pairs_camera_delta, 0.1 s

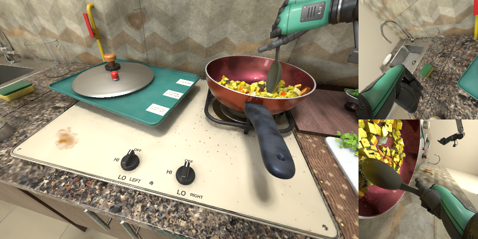R 277 -252 449, -3 -24 97, -100 2 -2, 0, tips 62 98 78, 23 46 56, 5 44 53, -13 42 48, -28 40 49. L -517 -179 372, 0 77 63, 70 45 -55, 0, tips 21 -44 81, 18 -48 124, 6 -44 74, -10 -40 66, -22 -38 60. Base. Head 0 24. Camera 302, 0 -76 -65

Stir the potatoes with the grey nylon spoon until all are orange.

R: position x=-19 y=+23 z=-23 rotation rx=-0.3 ry=-0.1 rz=-0.2 thumb thumb_x=+2 thumb_y=-2 thumb_z=+2 index index_x=+0 index_y=+2 index_z=-1 middle middle_x=+0 middle_y=+2 middle_z=+0 ring ring_x=+0 ring_y=+2 ring_z=-1 little little_x=+0 little_y=+0 little_z=+0 | L: position x=+0 y=+0 z=+0 thumb thumb_x=+0 thumb_y=-1 thumb_z=+0 index index_x=-1 index_y=+0 index_z=-1 middle middle_x=+0 middle_y=+0 middle_z=+0 ring ring_x=+0 ring_y=+0 ring_z=+0 little little_x=+0 little_y=+0 little_z=+0 | base forward=+0 left=+0 turn_left=+0.0
